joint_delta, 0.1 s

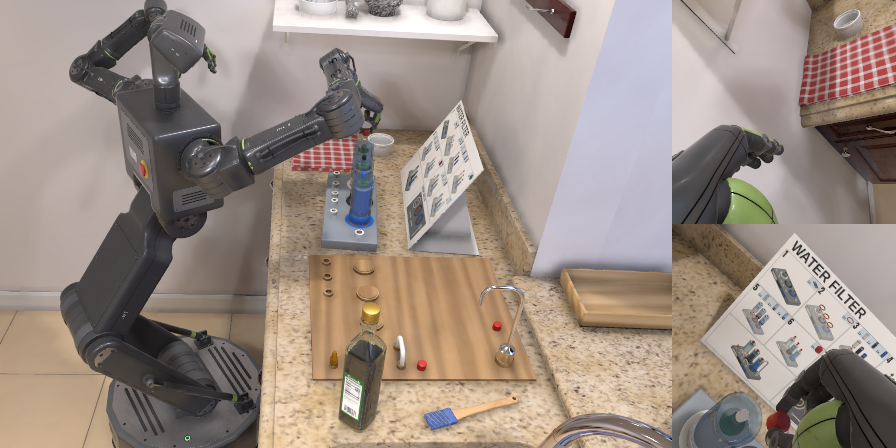R joints 121 27 -104 93 81 -89 89, 542 -121 227, -1 0 -100, 90 -43 -1, 5, tips 14 34 124, 15 63 125, 7 45 62, -10 43 56, -22 41 51. L joints 112 107 -62 131 103 -97 26, 260 406 249, 0 -1 -100, -100 0 0, 96, tips 15 12 123, 21 -106 124, 4 -106 125, -13 -107 122, -28 -104 102. Torso joints 421. Base. Camera -466 -1403 1022, 48 67 -57, 83 -55 7

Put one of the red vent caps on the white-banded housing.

R479473497480484524502495t502513496i502487496m500500500r500500500l501499500 L500499501501501499502500 B500500500
